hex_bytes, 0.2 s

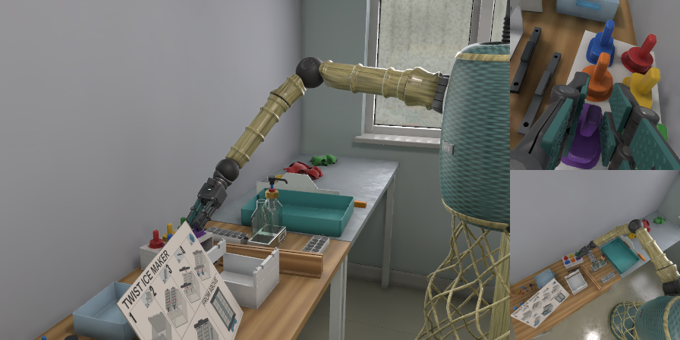R -207 616 1580, -44 57 -70, -85 0 53, 22. Camera 1545, 0 27 96, 100 1 0

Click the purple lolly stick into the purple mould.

88B801767800800800CD2
